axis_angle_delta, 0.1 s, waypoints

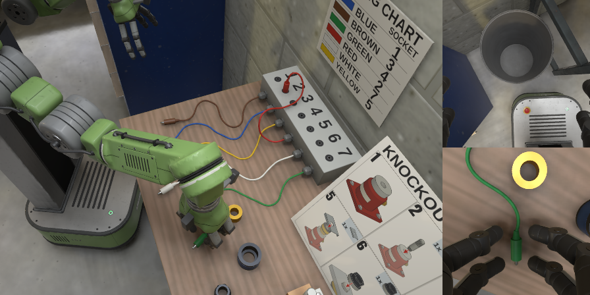R 593 -434 47, 2 3 -100, 81 -59 0, 24, tips 18 -20 146, 18 20 146, -18 20 147, -18 -20 146. L 328 187 8, 34 -1 -94, -6 -100 -1, 126, tips 18 74 147, 18 -74 147, -18 -74 147, -18 74 147. Camera 633 -720 777, -3 56 -83, 100 8 2

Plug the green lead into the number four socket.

right position: 0.1 0.0 -2.2; rotation: 0.66 -0.69 -0.30 0.3; gripper: 2.4; thumb: 0.0 -0.1 0.0; index: 0.0 0.0 0.0; middle: 0.0 0.0 0.0; ring: 0.0 0.0 0.0
left position: 0.0 0.1 0.0
